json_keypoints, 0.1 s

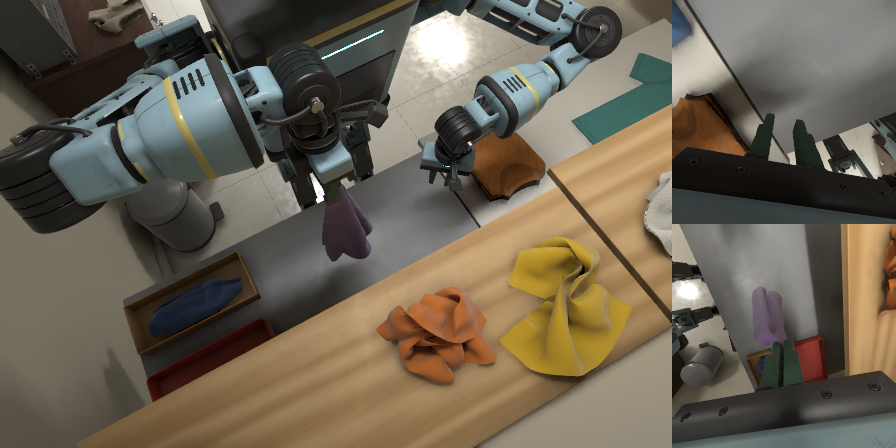R 334 -132 459, 20 0 -98, 98 -1 20, 2. L 283 171 130, 0 0 -100, -65 -76 0, 26. Base. Camera 610 -234 1045, -35 13 -93, 47 88 -6
{"right": {"points": [309.2, -131.7, 576.3, 322.5, -132.0, 456.5, 344.5, -132.2, 461.0]}, "left": {"points": [282.7, 170.7, 250.5, 268.0, 153.4, 130.5, 297.7, 188.3, 130.5]}, "base": [0.0, 0.0, 0.000]}

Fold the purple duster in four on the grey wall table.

{"right": {"points": [309.1, -131.9, 576.4, 322.1, -132.2, 456.5, 344.7, -132.5, 461.2]}, "left": {"points": [282.5, 170.8, 250.7, 267.7, 153.6, 130.7, 297.5, 188.4, 130.7]}, "base": [0.1, 0.0, 0.000]}
